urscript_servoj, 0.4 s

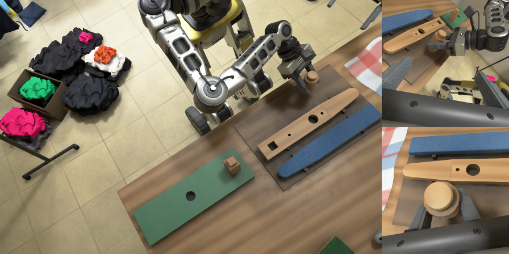R joints 77 9 -97 112 -149 89 94, 430 63 89, 68 14 -72, 20 -98 0, 41. L joints 2 58 16 116 -61 82 -29, 361 242 214, 17 -87 -46, -87 -35 35, 110. Torso joints 369. Base. Camera 705 -429 998, -40 11 -91, 57 81 -16
servoj([1.3454, 0.1565, -1.6975, 1.9485, -2.6070, 1.5547, 1.6456]) # right
rq_move(161) # right
servoj([0.0323, 1.0118, 0.2839, 2.0329, -1.0592, 1.4353, -0.5046]) # left
rq_move(0) # left
set_torso([0.369])
set_base([0.000, 0.000, 0.0000])

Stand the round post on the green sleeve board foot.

servoj([1.4889, 0.2601, -1.5308, 2.0799, -2.4007, 1.7039, 1.6297]) # right
rq_move(184) # right
servoj([0.0331, 1.0120, 0.2827, 2.0336, -1.0599, 1.4346, -0.5038]) # left
set_base([0.000, 0.000, -0.0001])
